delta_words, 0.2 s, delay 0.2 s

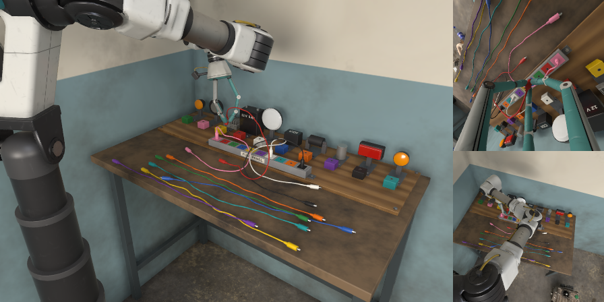R -4 467 1156, 16 95 -26, 45 17 88, 7, tips 0 -9 197, 11 6 198, -7 5 198. Base. Camera 608, -1 46 89, 100 1 0

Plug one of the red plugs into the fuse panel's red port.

R left 5 down 18 away 35 tipnear 1 cw 10 tipright 6 open 2t500514495i479489490m521488490 B500500500
